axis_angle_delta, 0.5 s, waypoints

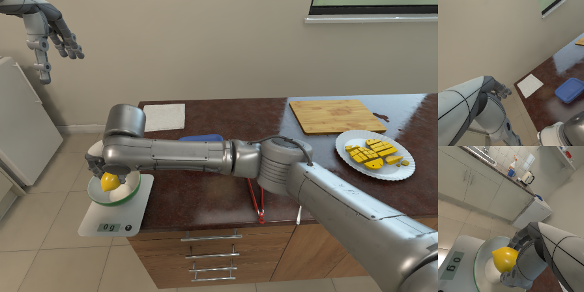R 562 280 115, 0 0 -100, 42 91 0, 48, tips 13 17 134, 25 80 135, 6 83 135, -11 78 131. L 608 292 424, 0 0 -100, -100 0 0, 104, tips 9 10 133, 25 -112 135, 6 -113 135, -11 -113 131. Camera 139 -2 614, 73 -4 -68, -6 -100 0

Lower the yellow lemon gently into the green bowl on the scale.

right position: 0.0 0.0 -4.8; rotation: 0.00 0.03 -1.00 0.6; gripper: 3.3; thumb: -0.3 2.1 -0.4; index: -0.1 -1.1 -0.2; middle: 0.0 -0.7 -0.2; ring: 0.0 -0.2 -0.1
left position: 0.0 0.0 0.0; rotation: 0.21 -0.98 0.05 0.1
